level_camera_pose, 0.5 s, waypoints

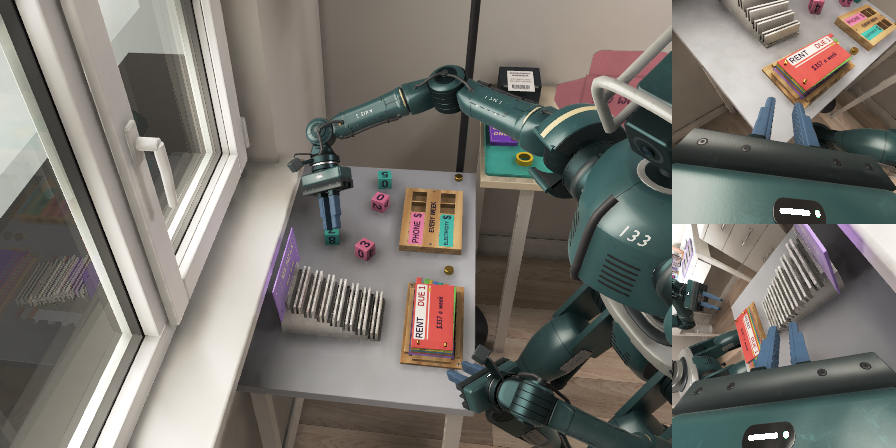R -59 1011 1100, 9 65 -75, -80 49 34, 15. L 186 1091 755, -43 57 70, 85 0 52, 25. Base. Camera 1161, -3 68 74, 100 5 0
R485753525509565425420549534015 L546773439457557570585500552025 B500500500

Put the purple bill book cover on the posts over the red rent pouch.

R464745526493559419402509516015
